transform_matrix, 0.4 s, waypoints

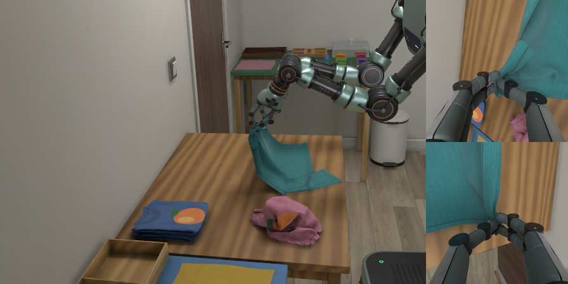R 643 -151 153, 42 13 -90, 91 -6 42, 0, tips 0 -7 146, 12 6 147, -12 6 147. L 670 154 231, 50 -15 -85, -87 -9 -49, 0, tips 0 8 145, 12 -3 147, -12 -5 147. Base. Camera 570 1755 861, 15 -91 -39, -99 -13 -7
right matrix: -0.001 0.907 0.422 0.643 0.990 -0.060 0.131 -0.151 0.144 0.417 -0.897 0.153; gripper: 0.000; thumb: 0.000 -0.007 0.146; index: 0.012 0.006 0.147; middle: -0.012 0.006 0.147
left matrix: -0.001 -0.867 0.498 0.670 -0.985 -0.085 -0.150 0.154 0.173 -0.491 -0.854 0.231; gripper: 0.000; thumb: 0.000 0.008 0.145; index: 0.012 -0.003 0.147; middle: -0.012 -0.005 0.147
base: 0.000 0.000 0.000

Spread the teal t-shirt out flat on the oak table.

right matrix: -0.001 0.906 0.422 0.642 0.990 -0.060 0.131 -0.152 0.144 0.418 -0.897 0.153; thumb: 0.000 0.018 0.132; index: 0.012 -0.013 0.137; middle: -0.012 -0.012 0.137
left matrix: -0.001 -0.867 0.499 0.669 -0.985 -0.085 -0.150 0.154 0.172 -0.491 -0.854 0.231; thumb: 0.000 -0.015 0.132; index: 0.012 0.016 0.136; middle: -0.012 0.014 0.137
base: 0.056 -0.001 0.000
